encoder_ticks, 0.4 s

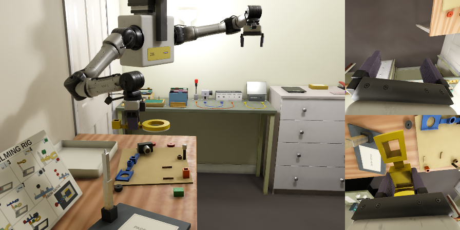R joints 1 58 7 101 59 -102 150, 396 -551 320, 0 0 -100, -58 81 0, 40. L joints 103 53 -87 101 -79 97 -26, 522 280 592, 4 -7 -100, -97 -25 -2, 94. Torso joints 735. Base. Camera 1199 -1383 691, -57 77 -28, 81 59 0
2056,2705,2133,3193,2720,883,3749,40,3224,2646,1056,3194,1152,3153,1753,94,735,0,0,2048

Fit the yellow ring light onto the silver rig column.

2111,2689,2143,3135,2694,851,3889,31,3224,2646,1056,3194,1152,3153,1753,94,735,0,0,2048
